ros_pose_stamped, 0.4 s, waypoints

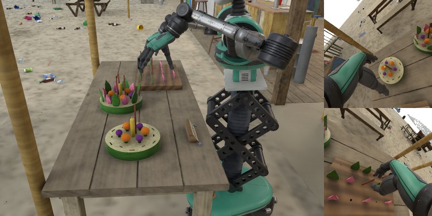R 501 -252 148, 2 0 -100, 100 -3 2, 24, tips 15 27 124, 23 66 125, 6 67 125, -10 40 66, -21 39 59. L 349 401 281, -1 0 -100, -94 -34 0, 96, tips 15 12 123, 21 -106 124, 4 -106 125, -13 -107 122, -28 -104 102. Base. Camera 159 1373 612, 15 -88 -45, -99 -17 0
right_pose: {position: {x: 0.5005, y: -0.2517, z: 0.1479}, orientation: {x: 0.718, y: 0.696, z: 0.005, w: 0.006}}
right_gripper: {position: 0.0242}
right_thumb: {thumb_x: 0.0151, thumb_y: 0.0271, thumb_z: 0.1242}
right_index: {index_x: 0.0234, index_y: 0.0659, index_z: 0.1252}
right_middle: {middle_x: 0.0061, middle_y: 0.0667, middle_z: 0.1251}
right_ring: {ring_x: -0.0097, ring_y: 0.0402, ring_z: 0.0662}
right_little: {little_x: -0.0212, little_y: 0.0388, little_z: 0.0595}
left_pose: {position: {x: 0.3495, y: 0.4008, z: 0.2807}, orientation: {x: 0.820, y: -0.572, z: -0.003, w: 0.000}}
left_gripper: {position: 0.0960}
left_thumb: {thumb_x: 0.0151, thumb_y: 0.0120, thumb_z: 0.1231}
left_index: {index_x: 0.0211, index_y: -0.1057, index_z: 0.1242}
left_middle: {middle_x: 0.0040, middle_y: -0.1062, middle_z: 0.1253}
left_ring: {ring_x: -0.0125, ring_y: -0.1069, ring_z: 0.1215}
left_little: {little_x: -0.0281, little_y: -0.1044, little_z: 0.1022}
base: {forward: 0.0000, left: 0.0000, turn_left: 0.000}

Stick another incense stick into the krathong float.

right_pose: {position: {x: 0.5013, y: -0.2500, z: 0.1166}, orientation: {x: 0.716, y: 0.698, z: 0.002, w: -0.001}}
right_thumb: {thumb_x: 0.0152, thumb_y: 0.0271, thumb_z: 0.1242}
right_index: {index_x: 0.0234, index_y: 0.0661, index_z: 0.1252}
right_middle: {middle_x: 0.0061, middle_y: 0.0668, middle_z: 0.1251}
right_ring: {ring_x: -0.0097, ring_y: 0.0402, ring_z: 0.0664}
right_little: {little_x: -0.0206, little_y: 0.0389, little_z: 0.0596}
left_pose: {position: {x: 0.3494, y: 0.4005, z: 0.2809}, orientation: {x: 0.820, y: -0.572, z: -0.003, w: 0.000}}
base: {forward: 0.0000, left: -0.0002, turn_left: 0.000}
